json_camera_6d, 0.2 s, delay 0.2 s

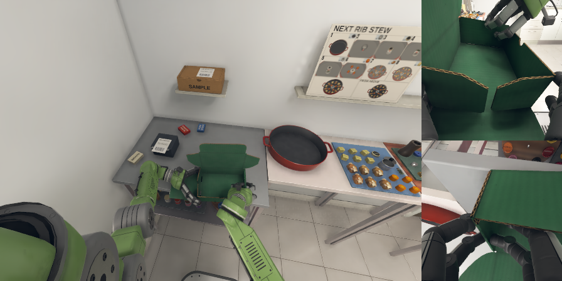R 150 215 739, 34 -4 94, -94 3 34, 4, tips 19 -14 143, 18 6 140, -18 4 141, -18 -15 146. L -39 213 785, 95 30 8, -17 73 -67, 126, tips 18 85 139, 18 -86 139, -18 -89 137, -18 85 139. Base. Camera 749, 0 -69 -72
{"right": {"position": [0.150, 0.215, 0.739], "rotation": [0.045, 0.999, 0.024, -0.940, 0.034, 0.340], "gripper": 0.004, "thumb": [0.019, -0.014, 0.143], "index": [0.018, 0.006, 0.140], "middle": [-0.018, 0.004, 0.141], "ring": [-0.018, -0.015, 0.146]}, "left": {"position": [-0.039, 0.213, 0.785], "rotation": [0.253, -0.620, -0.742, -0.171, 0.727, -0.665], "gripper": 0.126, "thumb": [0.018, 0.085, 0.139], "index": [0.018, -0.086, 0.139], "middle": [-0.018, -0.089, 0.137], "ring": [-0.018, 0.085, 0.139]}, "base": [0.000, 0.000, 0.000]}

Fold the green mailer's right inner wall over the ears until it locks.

{"right": {"position": [0.148, 0.226, 0.735], "rotation": [-0.015, 0.999, -0.043, -0.934, 0.001, 0.358], "gripper": 0.000, "thumb": [0.019, -0.003, 0.139], "index": [0.018, -0.004, 0.138], "middle": [-0.018, -0.013, 0.129], "ring": [-0.018, 0.013, 0.128]}, "left": {"position": [-0.036, 0.219, 0.785], "rotation": [0.253, -0.636, -0.729, -0.189, 0.706, -0.682], "gripper": 0.126, "thumb": [0.018, 0.085, 0.139], "index": [0.018, -0.074, 0.145], "middle": [-0.018, -0.089, 0.137], "ring": [-0.018, 0.086, 0.140]}, "base": [0.000, 0.000, 0.000]}
